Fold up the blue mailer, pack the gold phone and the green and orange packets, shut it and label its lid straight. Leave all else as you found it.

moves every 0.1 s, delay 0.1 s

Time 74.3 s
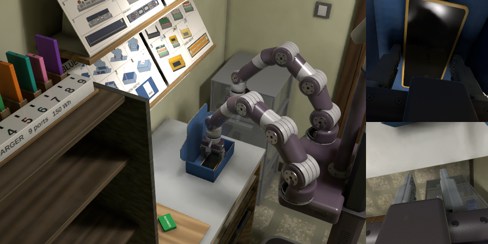C537 R558811660489598482413500549040e606708639 L533838614500600499588500453077e563729577

hold
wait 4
L500499498
hold
hold
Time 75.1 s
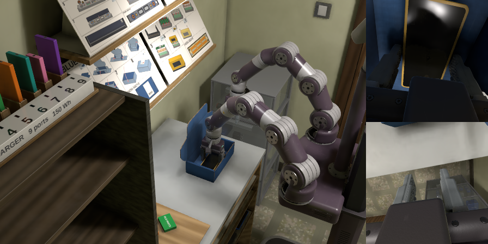C537 R558811660489598482413500549040e606708639 L532838614499600499588500453077e563729577

hold
L501476500
L501453500
L501444499
L502448494500500499489
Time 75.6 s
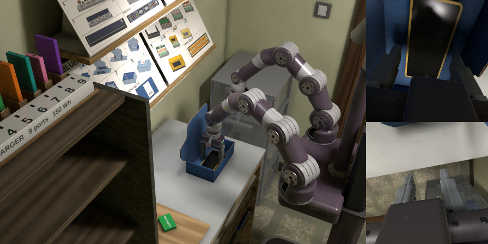C537 R558811660490598482413500549040e606708640 L532828614499600499588501453077e565723574

L502464476500499499500
L501485456499496500500
L493495447499491500500
L484497446500486500500
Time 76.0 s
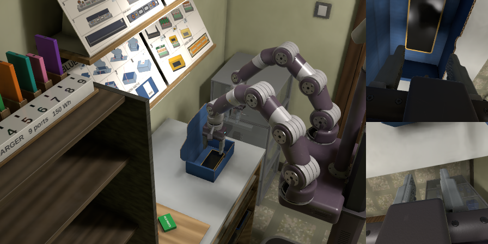C537 R558811660490598482413500549040e606708640 L533813605499600500589501455066e569711565

L479499447499483499500
L478499448499482499500
L477499448499482500500
L477500449499483501500
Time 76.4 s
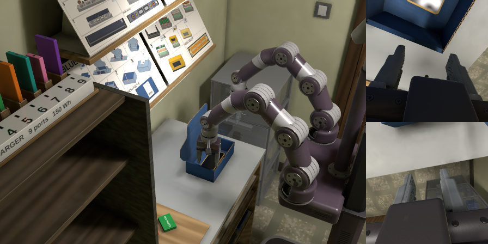C537 R558811660489598482413500549040e606708640 L525812582500600500597500477066e566706553

L475501450499484501500
L472501451499485500500
L469501453499486500500
L468502454499486500500
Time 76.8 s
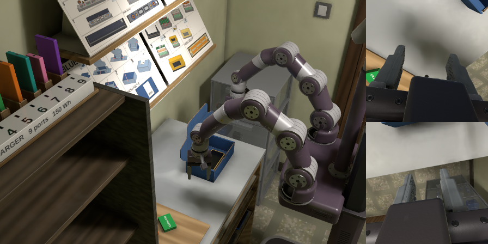C537 R558811660489598482413500549040e606708640 L514813561500600500600500501066e560706543

L467503455499486501500
L467503455499487501500
L466502455499487501500
L466502456499487501500
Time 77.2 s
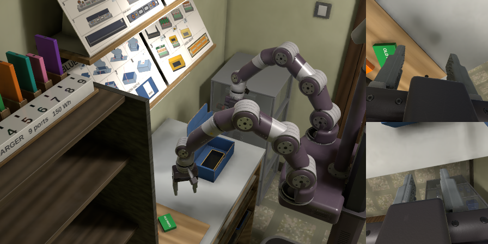C537 R558811660489598482413500549040e606708640 L499814542500600500598500521066e552711533

L467503456500487501500
L469503458500487501500
L481501473499492501500
L494500490
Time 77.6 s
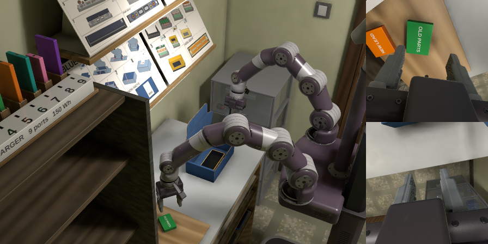C537 R558811659489598482413500549040e606708640 L485816524500600500592500539066e543719524

hold
hold
hold
hold
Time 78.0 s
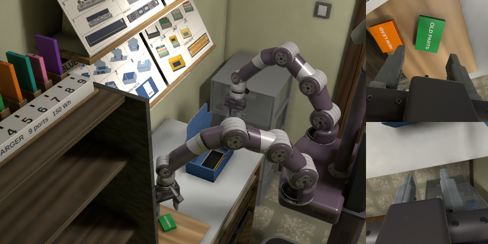C537 R558811660489598482413500549040e606708639 L483816521500600499591501541066e542720523

L501515501
L501532503
L501538503
L501536503501500500500
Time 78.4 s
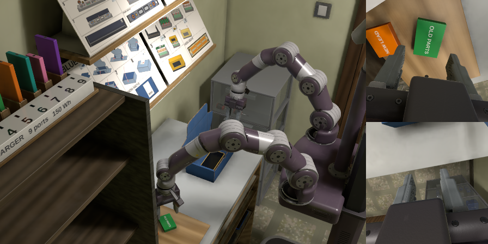C537 R558811659489598482413500549040e606708640 L483821521500600499591500541066e540724523

L501527502
L501516500
L501506500
L502501500
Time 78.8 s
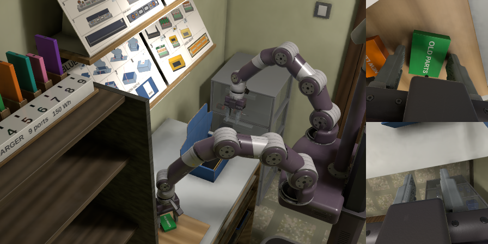C537 R558811659490598482413500549040e606708639 L483835522500600500591500541066e536731523

hold
L501499500500500500471
hold
hold
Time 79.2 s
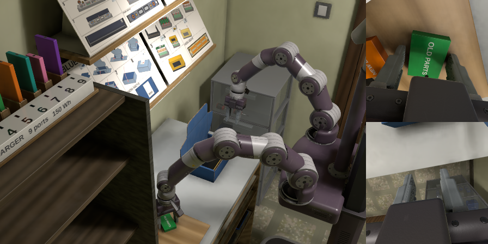C537 R558811659490598482413500549040e606708639 L483836522500600500591500541052e536732523

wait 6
L502499501
hold
L501499500
hold
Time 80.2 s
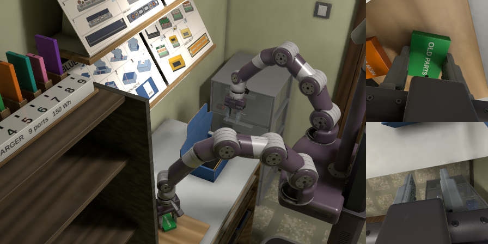C537 R558811659490598482413500549040e606708639 L484836523500600500591500541051e536732523

L501496500
L501477500
L502458501
L507450507500498500500
L513455515500495500500
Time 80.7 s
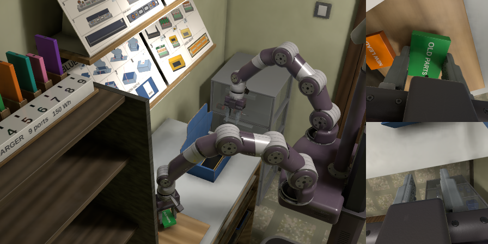C537 R558811659490598482413500549040e606708639 L483827523500600500591500541051e539726523

L521470527500490500500
L528485537500485499500
L530493542500483499500
L532496542501483499500
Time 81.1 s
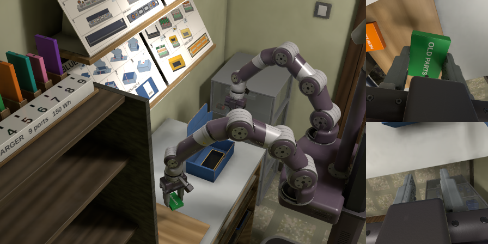C537 R558811659490598482413500549040e606708640 L491814534499600499584501554051e548714529

L532497542501482499500
L532498542501482499500
Re499502500 L532498543501483500500e514489521
L531498543501484500500
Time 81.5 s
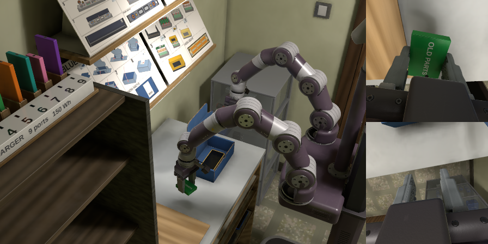C537 R558811660490598482413500549040e606708640 L504813552499600499567501574051e556709538

L529498544501485499500
L527498545501488499500
L523498547501493499500
L521499548
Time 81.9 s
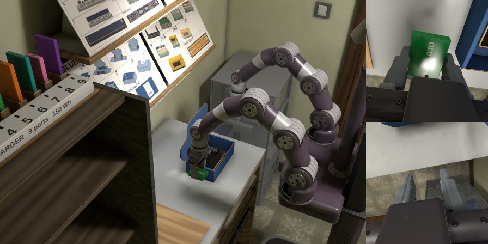C537 R558811660490598482413500549040e606709639 L516812571499600499549501587051e562706548

L519500549
L517499550
L515499550
L514502546
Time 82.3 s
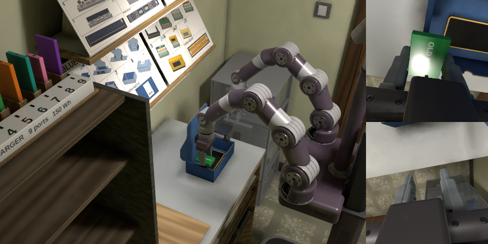C537 R558811660490598482413500549040e606708639 L524812592500600499547501588051e565709559

L509518529
L503535511
L500543501
L499541499
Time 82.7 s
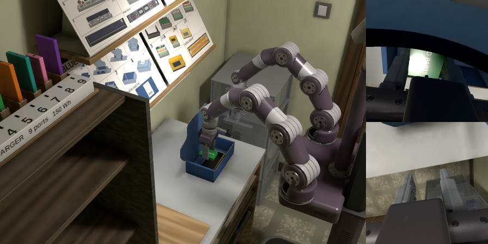C537 R558811660489598482413500549040e606708639 L527820605500600499547501588051e564716568

L500530499
L501518499501500501510
L501508499
L501502499
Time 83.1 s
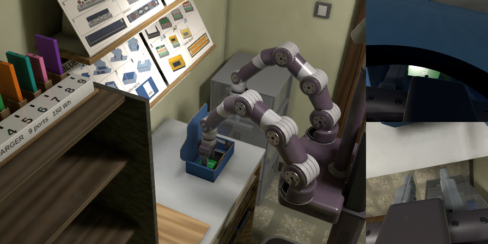C537 R558811660489598482413500549040e606708639 L527834605500600499547500588056e560724571

hold
hold
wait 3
L500499498
hold
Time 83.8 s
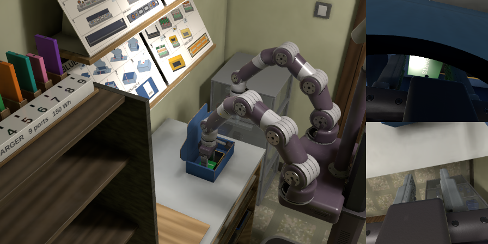C537 R558811660489598482413500549040e606708639 L527834605500600500547500588061e560724571

hold
hold
L500480499
L501460499
L501452499
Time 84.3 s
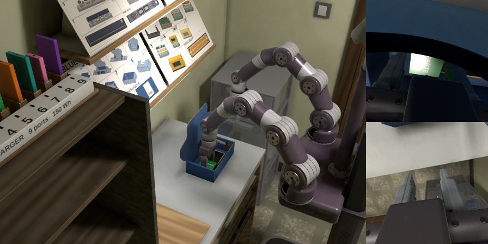C537 R558811660490598482413500549040e606708639 L527831605500600500547500588061e561722570

L502455495500500500510
L503470478500498499500
L503486460499495499500
L496495452499485500500
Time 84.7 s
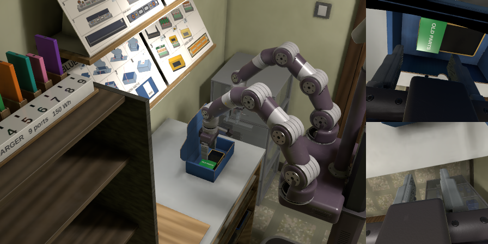C537 R558811660489598482413500549040e606708639 L528814601500600500546500589071e566711563

L487498451500475500500
L483499451500470499500
L481499452499469500500
L479500453499470501500
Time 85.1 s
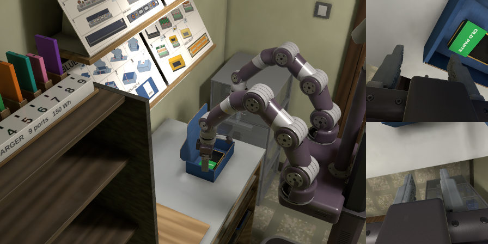C537 R558811660489598482413500549040e606709639 L523813581500600501516499599071e565706552

L476500454499472501500
L473500456499478503500
L470501458499483505500
L468501458498485506500
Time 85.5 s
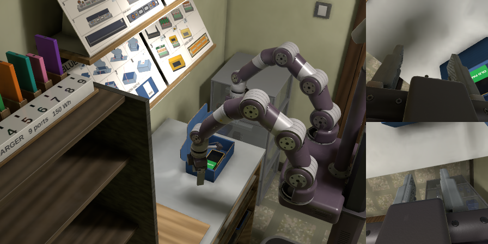C537 R558811660489598482413500549040e606709639 L513813561498600500476500597071e560706543

L467501459498485506500
L467501460498485507500
L466501460498485507500
L466501460498485506500
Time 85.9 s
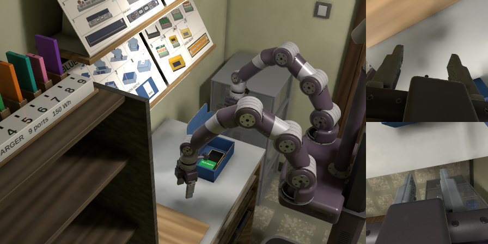C537 R558811660489598482413500549040e606708639 L499814544490599497455498589071e555709535

L466501459498485506500
L466501460498486507500
L467501460499486507500
L467500460499485507500
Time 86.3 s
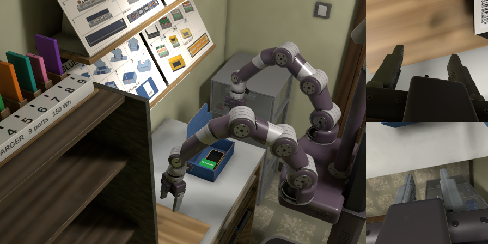C537 R558811659489598482413500549040e606708639 L484815527484598492437496578071e548714528

L469500462498486506500
L480500476498491504500
hold
hold
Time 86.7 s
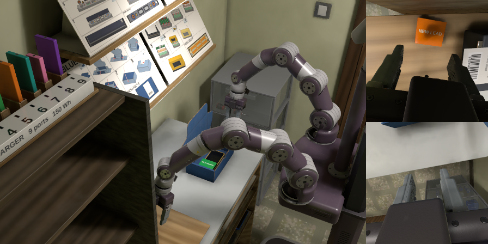C537 R558811659489598482413500549040e606708639 L472816513479597487424492565071e542720522

hold
hold
hold
L497513498
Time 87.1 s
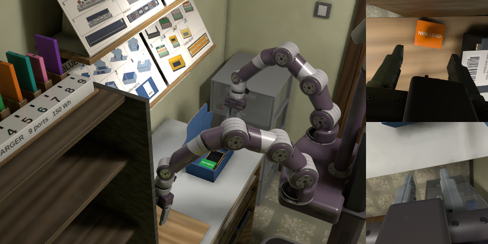C537 R558811659489598482413500549040e606708639 L472815512478597487424492564071e542720522

L493526496
L492532496500499500500
L492530496
L495522497
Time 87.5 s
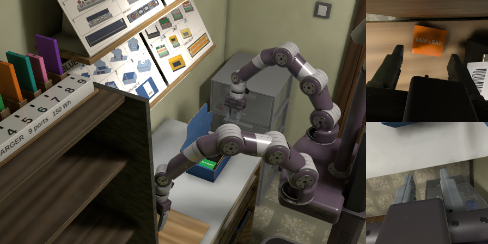C537 R558811659489598482413500549040e606708639 L469825511479597487424492564071e538727521

L498513498
L499509499
L498508499500500501500
L499505499
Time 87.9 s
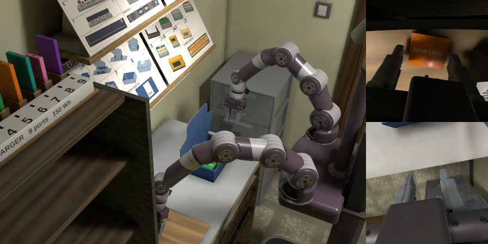C537 R558811659489598482413500549040e606708639 L467832510478597486423492564071e535733521

hold
L501499500
L501499500500500500475
hold
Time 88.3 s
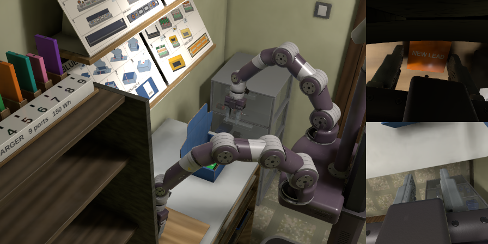C537 R558811659490598482413500549040e606708639 L467834510478597487423491564071e535735521

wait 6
L501499501
hold
L502499501
hold
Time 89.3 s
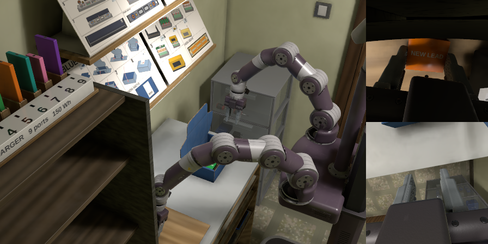C537 R558811659490598482413500549040e606708639 L467834510478597487423491564059e534735521

hold
L506478503
L512457506
L518450512501501500500
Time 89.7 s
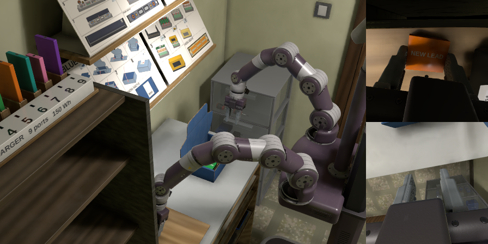C537 R558811659490598482413500549040e606708639 L468831511478597487423491564059e536732521

L522457519501504498500
L527472529501509496500
L532486537501513494500
L535495541501515493500
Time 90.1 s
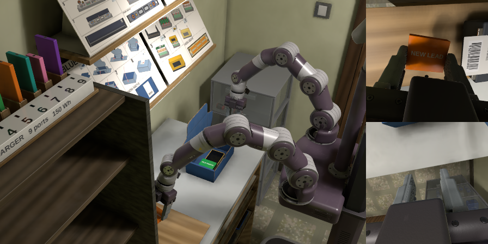C537 R558811659490598482413500549040e606708639 L476814519478597489428492569059e546717525

L536497542501515493500
L536498541501515493500
L535499542502515494500
L535499543502515494500
